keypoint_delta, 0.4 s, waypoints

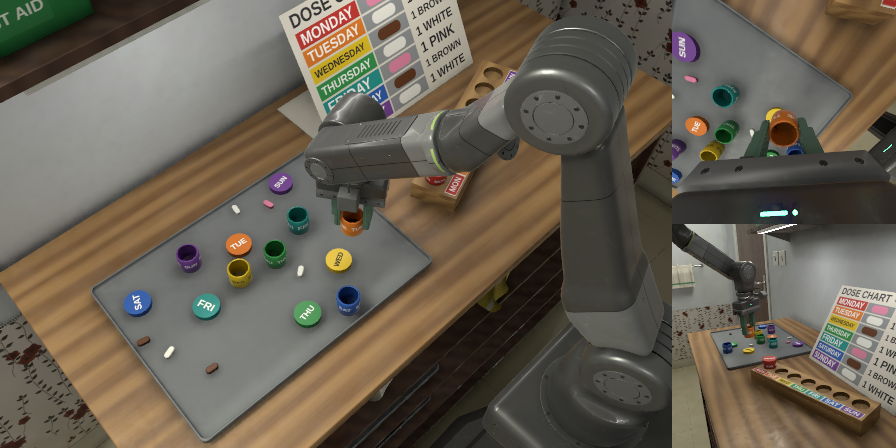R 14 907 661, 0 100 -1, 98 0 -22, 38. Base. Camera 1856, -1 81 58, 100 2 0

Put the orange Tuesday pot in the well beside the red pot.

R608500613514500507490500497 B500500500
